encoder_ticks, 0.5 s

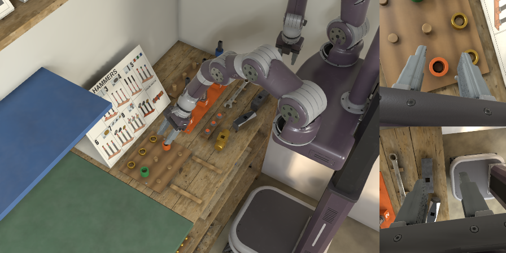R joints 16 7 58 117 -117 10 6, 257 -282 256, 0 -16 -99, -100 -8 1, 46. L joints -15 75 42 38 -67 39 -42, 532 201 83, 25 53 -81, 90 -43 0, 46. Torso joints 890. Base. Camera -85 1026 1452, 32 -53 -79, -85 -53 1
2231,2123,2705,3384,721,2162,2118,46,1883,2898,2527,2477,1283,2493,1571,46,890,0,0,2048

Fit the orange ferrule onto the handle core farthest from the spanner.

2231,2123,2705,3384,720,2162,2118,46,1884,3002,2474,2420,1290,2491,1565,46,890,0,0,2048
